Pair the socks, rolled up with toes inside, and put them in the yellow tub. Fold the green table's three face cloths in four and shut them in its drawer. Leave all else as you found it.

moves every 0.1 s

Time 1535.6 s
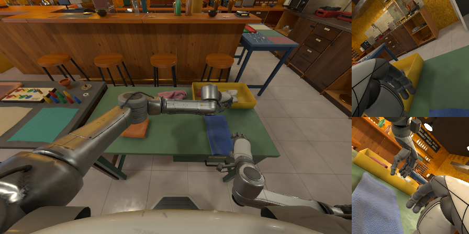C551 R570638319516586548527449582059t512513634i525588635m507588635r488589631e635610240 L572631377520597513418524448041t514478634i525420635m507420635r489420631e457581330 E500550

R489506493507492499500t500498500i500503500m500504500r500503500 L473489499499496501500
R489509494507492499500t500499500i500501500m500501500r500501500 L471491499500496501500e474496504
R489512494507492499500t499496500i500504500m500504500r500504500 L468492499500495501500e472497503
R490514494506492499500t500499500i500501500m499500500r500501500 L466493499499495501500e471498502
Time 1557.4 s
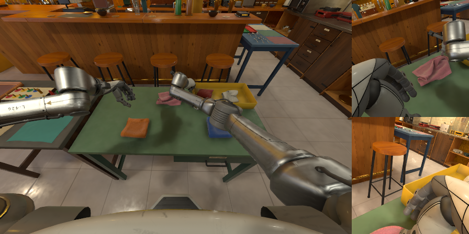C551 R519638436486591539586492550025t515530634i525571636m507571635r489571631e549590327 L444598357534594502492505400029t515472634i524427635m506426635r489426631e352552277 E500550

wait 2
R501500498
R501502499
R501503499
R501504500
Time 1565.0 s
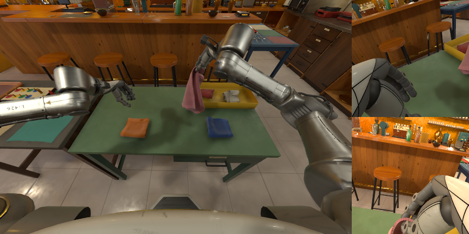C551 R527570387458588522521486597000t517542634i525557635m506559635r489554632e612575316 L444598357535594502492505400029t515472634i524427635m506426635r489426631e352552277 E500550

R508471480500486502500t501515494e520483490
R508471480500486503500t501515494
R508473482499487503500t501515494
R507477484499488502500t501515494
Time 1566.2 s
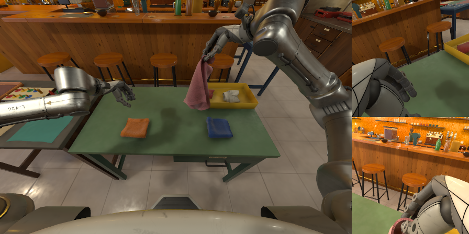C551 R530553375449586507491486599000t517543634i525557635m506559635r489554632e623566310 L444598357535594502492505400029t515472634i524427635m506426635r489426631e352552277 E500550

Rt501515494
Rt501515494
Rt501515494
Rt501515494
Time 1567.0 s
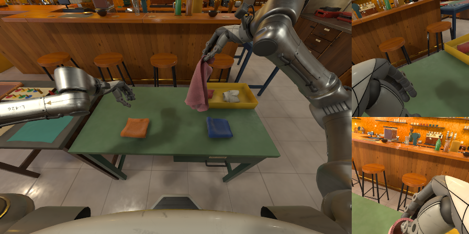C551 R530553375449586507491486599000t517543634i525557635m506558635r489553632e623566310 L444598357534594502492505400029t515472634i524427635m506426635r489426631e352552277 E500550

Rt501515494
Rt501515494
Rt501515494
Rt501515494
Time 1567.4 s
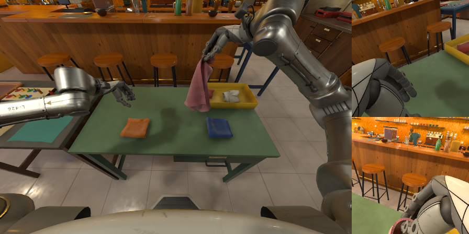C551 R530553375449586507491486599000t517543634i525557635m506558635r489553632e623566310 L444598357534594502492505400029t515472634i524427635m506426635r489426631e352552277 E500550

Rt501515494
Rt501515494
Rt501515494
Rt501515494
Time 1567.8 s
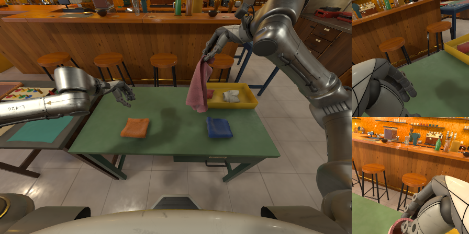C551 R530553375449586507491486599000t517543634i525557635m506558635r489553632e623566310 L444598357534594502492505400029t515472634i524427635m506426635r489426631e352552277 E500550

Rt501515494
Rt501515494
Rt501515494
Rt501515494
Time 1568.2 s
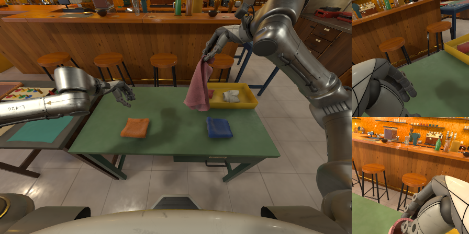C551 R530553375449586507491486599000t517543634i525557635m506558635r489553632e623566310 L444598357534594502492505400029t515472634i524427635m506426635r489426631e352552277 E500550

Rt501515494
Rt501515494
Rt501515494
Rt501515494
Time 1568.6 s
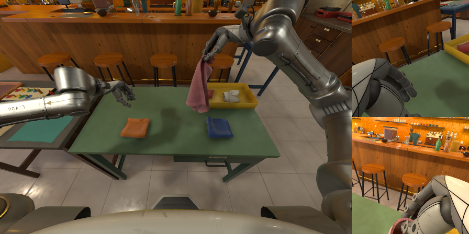C551 R530553375449586507491486599000t517543633i525557635m506558635r489553632e623566310 L444598357535594502492505400029t515472634i524427635m506426635r489426631e352552277 E500550

Rt501515494
Rt501515494
Rt501515494
Rt501515494
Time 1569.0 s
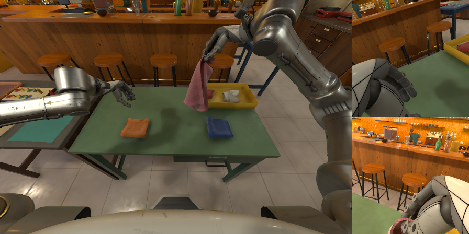C551 R530553375449586507491486599000t517543633i525557635m506558635r489553632e623566310 L444598357535594502492505400029t515472634i524427635m506426635r489426631e352552277 E500550

Rt501515494
Rt501515494
Rt501515494
Rt501515494
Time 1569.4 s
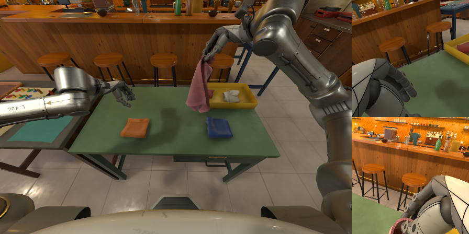C551 R530553375449586507491486599000t517543633i525557635m506558635r489553632e623566310 L444598357534594502492505400029t515472634i524427635m506426635r489426631e352552277 E500550

Rt501515494
Rt501515494
Rt501515494
Rt501515494
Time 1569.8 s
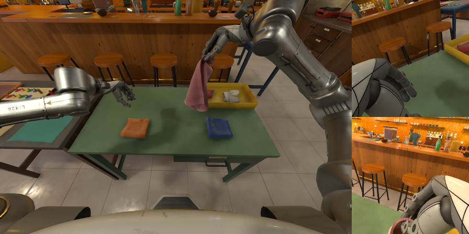C551 R530553375449586507491486599000t517543633i525557635m506558635r489553632e623566310 L444598357534594502492505400029t515472634i524427635m506426635r489426631e352552277 E500550

Rt501515494
Rt501515494
Rt501515494
Rt501516494
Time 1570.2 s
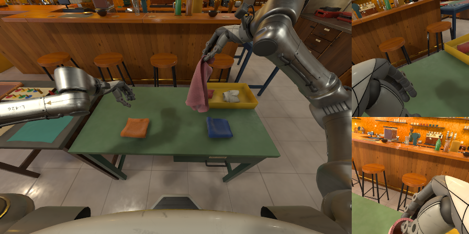C551 R530553375449586507491486599000t517543633i525557635m506558635r489553632e623566310 L444598357534594502492505400029t515472634i524427635m506426635r489426631e352552277 E500550

Rt501516494
Rt501515494
Rt501515494
Rt501515494
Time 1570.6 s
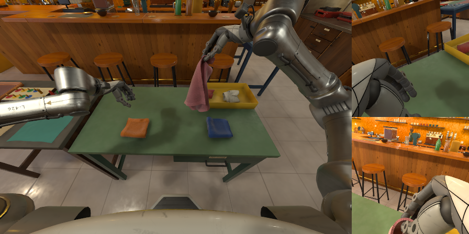C551 R530553375449586507491486599000t517543633i525557635m506558635r489553632e623566310 L444598357535594502492505400029t515472634i524427635m506426635r489426631e352552277 E500550

Rt501516494
Rt501516494
Rt501515494
Rt501515494
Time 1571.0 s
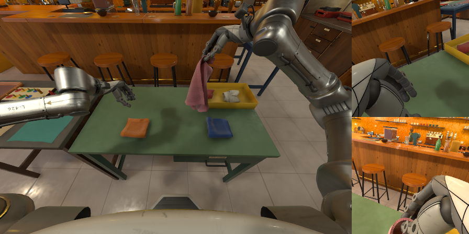C551 R530553375449586507491486599000t517543633i525557635m506558635r489553632e623566310 L444598357535594502492505400029t515472634i524427635m506426635r489426631e352552277 E500550

Rt501515494
Rt501516494
Rt501516494
Rt501515494
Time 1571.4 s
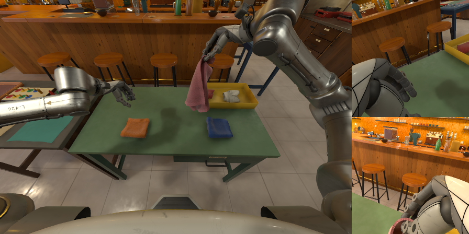C551 R530553375449586507491486599000t517543633i525557635m506558635r489553632e623566310 L444598357534594502492505400029t515472634i524427635m506426635r489426631e352552277 E500550

Rt501515494
Rt501515494
Rt501516494
Rt501516494
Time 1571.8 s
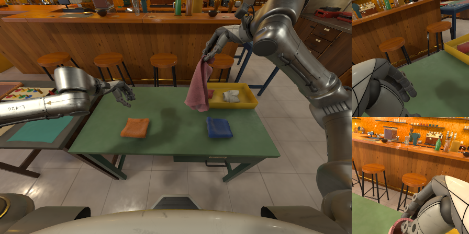C551 R530553375449586507491486599000t517543633i525557635m506558635r489553632e623566310 L444598357535594502492505400029t515472634i524427635m506426635r489426631e352552277 E500550

Rt501515494
Rt501515494
Rt501515494
Rt501516494
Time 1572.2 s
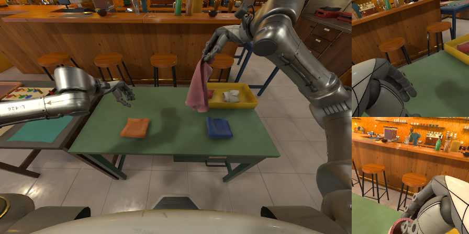C551 R530553375449586507491486599000t517543633i525557635m506558635r489553632e623566310 L444598357535594502492505400029t515472634i524427635m506426635r489426631e352552277 E500550

Rt501516494
Rt501515494
Rt501515494
Rt501515494
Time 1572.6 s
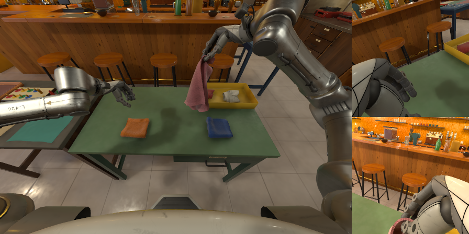C551 R530553375449586507491486599000t517543633i525557635m506558635r489553632e623566310 L444598357535594502492505400029t515472634i524427635m506426635r489426631e352552277 E500550

Rt501516494
Rt501516494
Rt501515494
R500499499500502499500t501515494
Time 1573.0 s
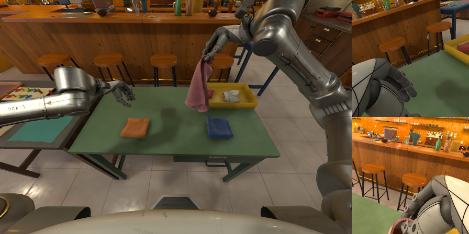C551 R530553375449586507491486599000t517543633i525557635m506558635r489553632e623566310 L444598357534594502492505400029t515472634i524427635m506426635r489426631e352552277 E500550

R499499499500503499500t501515494
R497499500499505498500t501516494
R497499500499506498500t501516494
R496499500499508497500t501515494
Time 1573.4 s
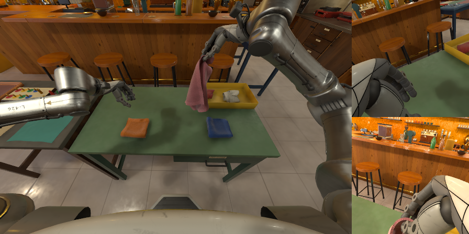C551 R529553375452587510498487599000t517543634i525557635m506559635r489553632e621564312 L444598357534594502492505400029t515472634i524427635m506426635r489426631e352552277 E500550

R495500500499509497500t501515494
R495499501499510496500t501516494
R495499501499510496500t501516494
R495499501498509496500t501515494
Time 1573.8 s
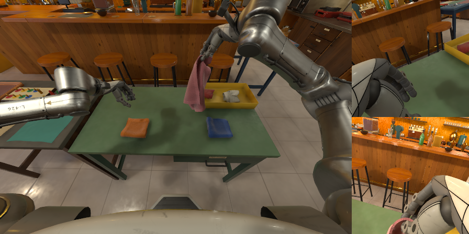C551 R528554376458589515510489599000t517543634i525557635m506559635r489553632e616561316 L444598357534594502492505400029t515472634i524427635m506426635r489426631e352552277 E500550

R495499501498509497500t501515494
R494499501499510497500t501515494
R494500500499510496500t501515494
R494499500499509496500t501515494
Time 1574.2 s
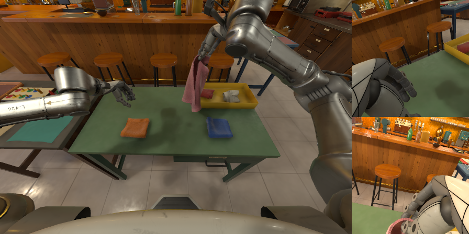C551 R525554377464592518523490597000t517543633i525557635m506559635r489553632e610557321 L444598357534594502492505400029t515472634i524427635m506426635r489426631e352552277 E500550

R495499500499509496500t501515494e488481509
R495500501499510496500t501515494e491475507
R495499501499510496500t501515494e492472506
R495499501498509497500t501515494e491472505
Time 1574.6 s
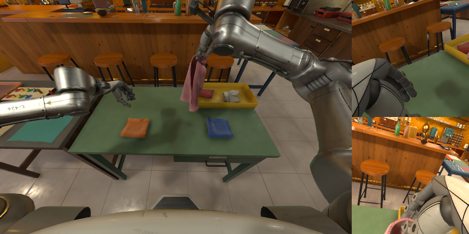C551 R523554378472594521536490593000t517543633i525557635m506559635r489553632e606548324 L444598357534594502492505400029t515472634i524427635m506426635r489426631e352552277 E500550

R495499501498509497500t501515494e489473505
R495498501499509497500t501515494e487474505
R495500501499510496500t501515495e486475505
R494499501499510496500t501515495e484474505
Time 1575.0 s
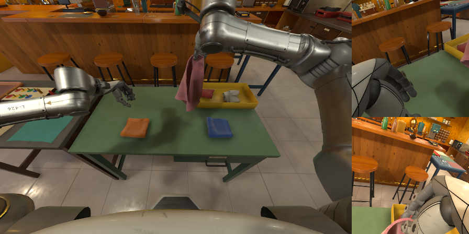C551 R521554379480595522548490587000t517543633i525557635m506558635r489553632e602537326 L444598357535594502492505400029t515472634i524427635m506426635r489426631e352552277 E500550

R494499501498509497500t501515495e484475504
R494499501497509498500t501515494e484476503
R495499501497509498500t501515494e484476502
R495499501497510498500t501515494e482476502
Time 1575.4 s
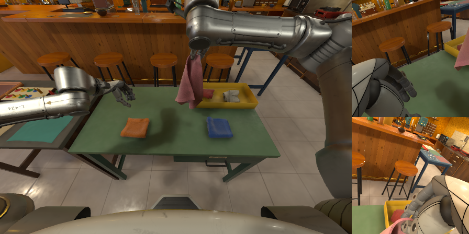C551 R518554380486597521559491580000t517543634i525558635m506558635r489553632e595526327 L444598357535594502492505400029t515472634i524427635m506426635r489426631e352552277 E500550

R495499501497510498500t501515494e480477502
R495499501497509498500t501515494e480477501
R495499501497509498500t501515494e480478500
R495499501497510498500t501515494e479479500
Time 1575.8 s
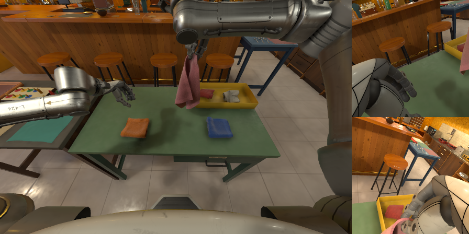C551 R516555381492598518569493572000t517543634i525558635m506558635r489553632e588516327 L444598357535594502492505400029t515472634i524427635m506426635r489426631e352552277 E500550

R494499501497510498500t501515494e478481500
R495499502497509499500t501515494e478480499
R495499502497509499500t501515494e477480498
R495499502498510498500t501515494e475481497
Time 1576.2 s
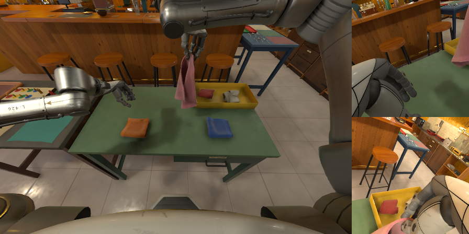C551 R514555382496599514578494562000t517543634i525558635m506558635r489553632e579508326 L444598357535594502492505400029t515472634i524427635m506426635r489426631e352552277 E500550

R494499501498510498500t501515494e473483497
R494499501497509498500t501515494e473484497
R495499501497509498500t501515494e473485497
R495499502497509498500t501515494e472487497
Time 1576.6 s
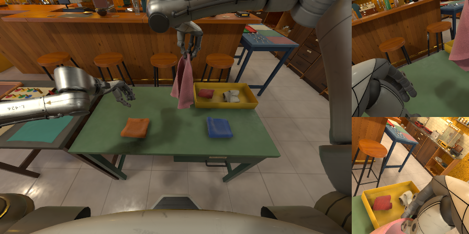C551 R511555383501599510586494551000t517543634i525558635m506558635r489553632e568500325 L444598357535594502492505400029t515472634i524427635m506426635r489426631e352552277 E500550

R495499502497510499500t501515494e471489496
R494499502497510499500t501515494e469490496
R494500501497509498500t501515494e470493496
R495499501498508498500t501515494e473496498
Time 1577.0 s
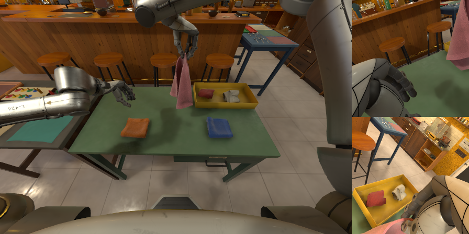C551 R509555384505600505592494538000t517543634i525558635m506558635r489553632e557495323 L444598357535594502492505400029t515472634i524427635m506426635r489426631e352552277 E500550

R497499501498507498500t501515494e477499498
R499499500499505499500t501515494
R499499499499503500500t501515494e486500499
R500499499500502500500t501515494e489499499
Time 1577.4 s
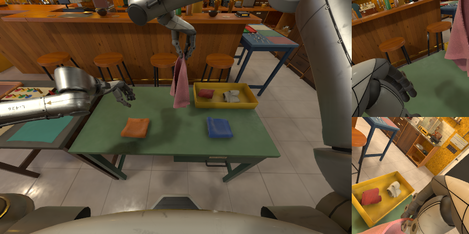C551 R507556385506600502595493531000t517543634i525558635m506558635r489553632e551494321 L444598357535594502492505400029t515472634i524427635m506426635r489426631e353552277 E500550

Rt501515494
Rt501515494
Rt501515494
Rt501515494
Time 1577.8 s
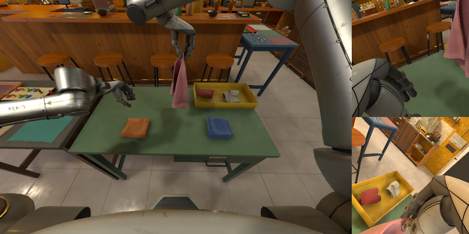C551 R507556385507600502595493530000t517543634i525558635m506558635r489553632e549494321 L444598357535594502492505400029t515472634i524427635m506426635r489426631e353552277 E500550

Rt501515494
Rt501515494
Rt501515494
Rt501515494
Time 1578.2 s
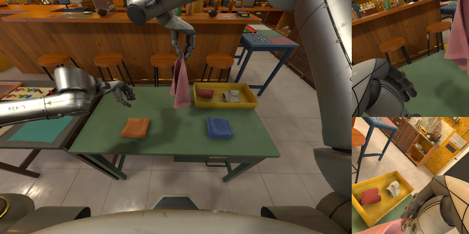C551 R507556385507600502595493530000t517543634i525558635m506558635r489553632e549494321 L444598357535594502492505400029t515472634i524427635m506426635r489426631e352552277 E500550

Rt501515494
Rt501515494
Rt501515494
Rt501515494
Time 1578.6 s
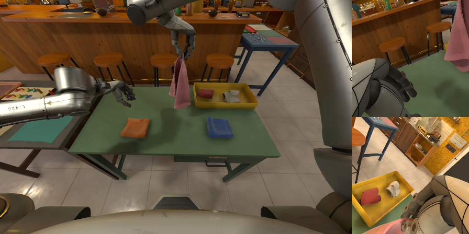C551 R507556385507600502595493530000t517543634i525558635m506558635r489553632e549494321 L444598357535594502492505400029t515472634i524427635m506426635r489426631e352552277 E500550

Rt501515494
Rt501515494
Rt501515494
Rt501515494
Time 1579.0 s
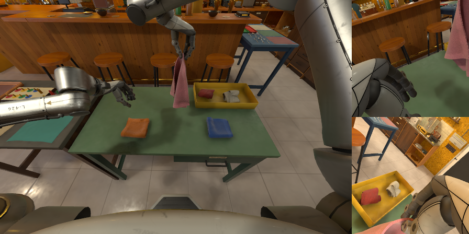C551 R507556385507600502595493530000t517543634i525558635m506558635r489553632e549494321 L444598357535594502492505400029t515472634i524427635m506426635r489426631e352552277 E500550

Rt501515494
Rt501515494
Rt501515494
Rt501515494
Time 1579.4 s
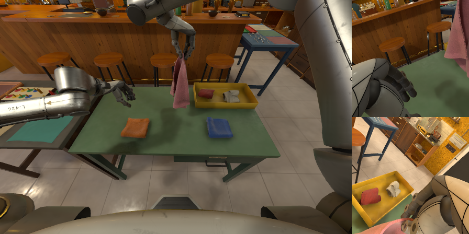C551 R507556385507600502595493530000t517543634i525558635m506558635r489553632e549494321 L444598357535594502492505400029t515472634i524427635m506426635r489426631e352552277 E500550

Rt501515494
Rt501515494
Rt501515494
Rt501515494
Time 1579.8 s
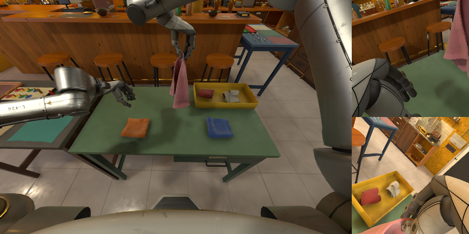C551 R507556385507600502595493530000t517543634i525558635m506558635r489553632e549494321 L444598357535594502492505400029t515472634i524427635m506426635r489426631e352552277 E500550

Rt501515494
Rt501515494
Rt501515494
Rt501515494
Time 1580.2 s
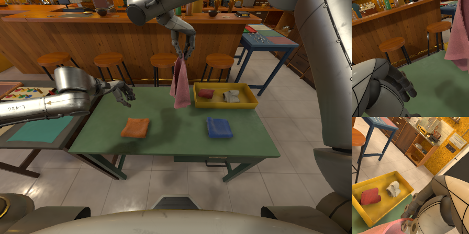C551 R507556385507600502595493530000t517543634i525558635m506558635r489553632e549494321 L444598357535594502492505400029t515472634i524427635m506426635r489426631e352552277 E500550

Rt501515494
Rt501515494
Rt501515494
Rt501515494
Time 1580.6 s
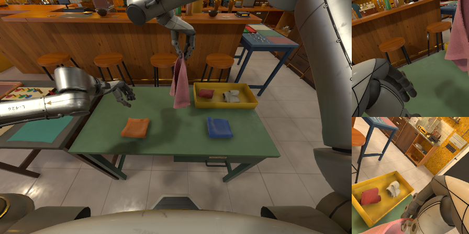C551 R507556385507600502595493530000t517543634i525558635m506558635r489553632e549494321 L444598357535594502492505400029t515472634i524427635m506426635r489426631e352552277 E500550

Rt501515494
Rt501515494
Rt501515494
Rt501515494
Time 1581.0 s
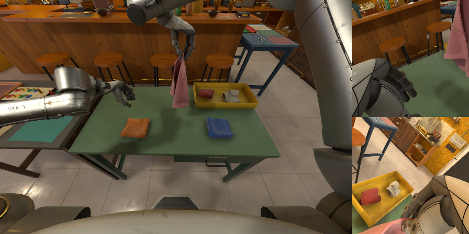C551 R507556385507600502595493530000t517543634i525558635m506558635r489553632e549494321 L444598357535594502492505400029t515472634i524427635m506426635r489426631e352552277 E500550

Rt501515494
Rt501515494
Rt501515494
Rt501515494
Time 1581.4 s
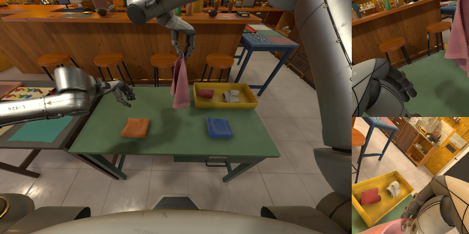C551 R507556385507600502595493530000t517543634i525558635m506558635r489553632e549494321 L444598357535594502492505400029t515472634i524427635m506426635r489426631e352552277 E500550

Rt501515494
Rt501515494
Rt501515494
Rt501515494
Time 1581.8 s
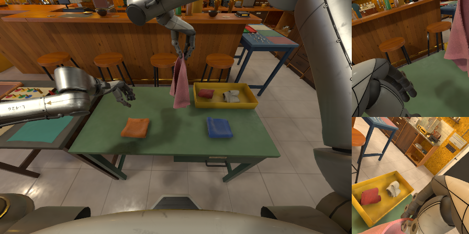C551 R507556385507600502595493530000t517543634i525558635m506558635r489553632e549494321 L444598357535594502492505400029t515472634i524427635m506426635r489426631e352552277 E500550

Rt501515494
Rt501515494
Rt501515494
Rt501515494
Rt501515494 L502499499500499499500
R502499499500501500500t501515494e493499499 L504499499500499498500
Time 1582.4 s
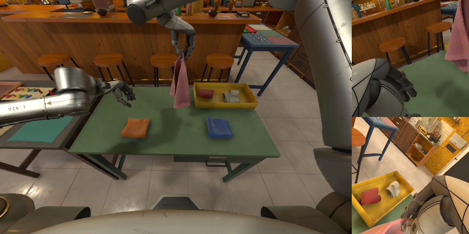C551 R507556385507600502595493530000t517543634i525558635m506558635r489553632e549494321 L445598357536593502493505400029t515472634i524427635m506426635r489426631e352553277 E500550

R502499499500502500500t501515494e490497497 L506499499500498496500
R502499499500503500500t501515494e490498497 L507500498500497495500
R502499499500504500500t501515494e490500498 L509500498501495493500
R503499499500504500500t501515494e490499498 L511500499501495492500
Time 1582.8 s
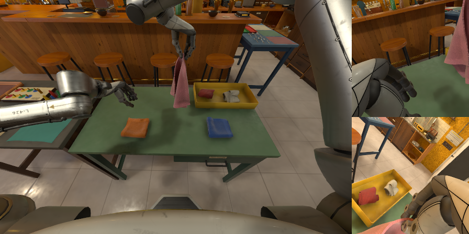C551 R508556385507600502596493526000t517543634i525558635m506558635r489553632e546492320 L448598357543590505498506400029t515472634i524427635m506426635r489426631e353556277 E500550

R504499499500505500500t501515494e490499498 L511500499501495492500
R504499499500505500500t501515494e490500498 L511501499501495492500
R503500499500505500500t501515494e490501498 L512501499501494492500
R503500499500504500500t501515494e489501498 L512501500501494491500
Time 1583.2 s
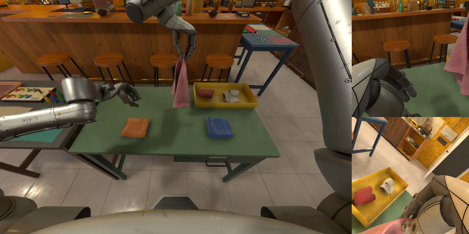C551 R509556385507600501598493519000t517543634i525558635m506558635r489553632e543491318 L452599358552585510507507400029t515472634i524427635m506426635r489426631e353563277 E500550

R503500499500504500500t501515494e489501498 L512501500501495491500
R504499499501505500500t501515494e490501499 L511501499501495492500
R503499499501505500500t501515494e492503500 L511500499501494492500
R503499499500505500500t501515494 L512501500501494491500
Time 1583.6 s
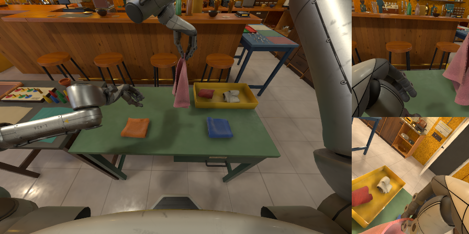C551 R509556386507600501599493513000t517543634i525558635m506558635r489553632e540489317 L457599358562577515516507401029t515472634i524427635m506426635r489426631e355571278 E500550

R503500499500505500500t501515494 L512502500500495491500
R504500500500504500500t501515494 L512501500501495492500
R504500499500504500500t501515494 L512501500501494492500e509523502
R504499499500505500500t501515494e491503500 L513501500501494492500
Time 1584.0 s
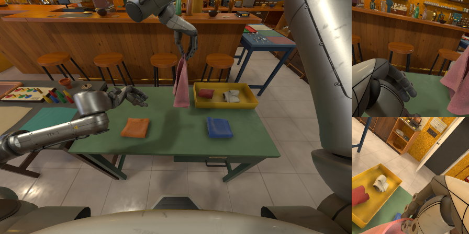C551 R510556386507600500600493506000t517543634i525558635m506558635r489553632e539491318 L462599359569569521524505403029t515472634i524427635m506426635r489426631e358581278 E500550

R503499499500505500500t501515494e488503499 L512501500501495492500
R503499499500505500500t501515494e488504499 L512501499501495491500
R503500499500505500500t501515494e491506501 L512501499501494492500
R503500499500505500500t501515494e494507502 L513501500502493493500
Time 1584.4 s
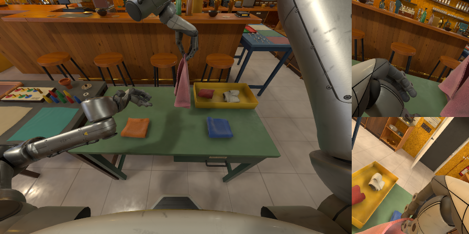C551 R511556386507600500600493499000t517543634i525558635m506558635r489553632e536491317 L467600359575561527532503405029t515472634i524427635m506426635r489426631e363592278 E500550

R504499500500505500500t501515494e495508503 L514501500503493493500
R504500500500504500500t501515494 L514501500504493493500
R503500499500504500500t501515494 L513501500504493494500
R503500499500505500500t501515494 L513501500504493494500
